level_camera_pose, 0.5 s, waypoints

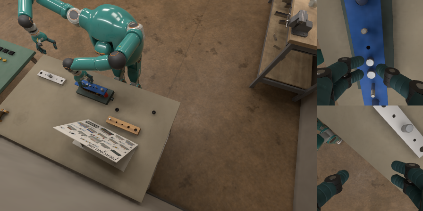R -822 915 860, -1 100 0, -91 -1 -41, 63, tips 0 -41 145, 12 39 146, -12 39 147. L -523 985 606, 2 100 5, -53 6 -85, 17, tips 0 17 145, 12 -17 147, -12 -17 147. Base. Camera 1983, -2 92 40, 100 2 0
R295729465499600500409499459063t500500500i500500500m500500500 L369746401502600505447506415017t500500500i500500500m500500500 B500500500

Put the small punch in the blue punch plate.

R295729465499600500409499459064i500501500m500501500 L380737385502600504447504415027t500506500i500496500m500495500
